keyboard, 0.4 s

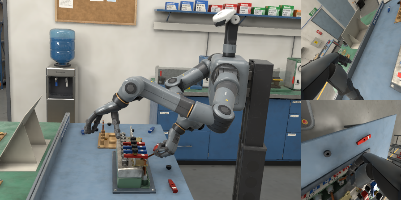R 68 618 1572, -73 54 41, 3 63 -78, 0, tips 17 39 123, 24 55 125, 6 53 124, -13 41 58. L -154 450 1316, -7 99 -15, 92 1 -38, 96, tips 17 13 122, 29 -106 123, 6 -107 125, -18 -107 121. Base. Camera 719, 1 23 97, 100 -5 0

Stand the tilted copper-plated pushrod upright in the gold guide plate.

R> d3 r45 s3
